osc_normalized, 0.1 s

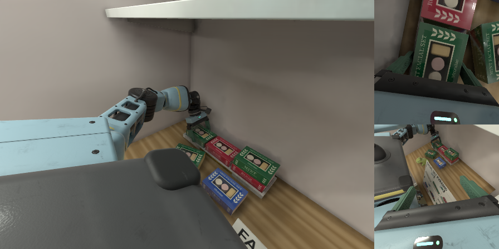R 246 -234 490, 22 78 -58, 96 -26 1, 110. L 508 556 36, 8 -43 -90, -99 -17 0, 109. Base. Head 59 37. Camera 131 75 560, 41 69 -60, 86 -51 0

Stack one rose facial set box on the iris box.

[0.000, 0.000, 0.000, 0.000, 0.000, 0.000, -1.00, 0.001, -0.003, 0.052, 0.000, 0.000, 0.000, -0.99, 0.000, 0.000, 0.000, 0.000, 0.000]
